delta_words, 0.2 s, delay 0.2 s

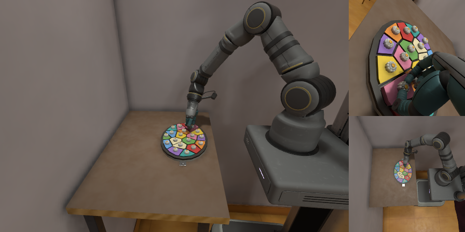R 69 415 678, -1 100 3, -45 3 -89, 6, tips 15 25 90, 16 51 92, 6 37 58. Base. Camera 1289, -1 47 88, 100 1 0

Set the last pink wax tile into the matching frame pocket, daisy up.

R down 6 close 3t500501499i500497499m500500500 B500500500
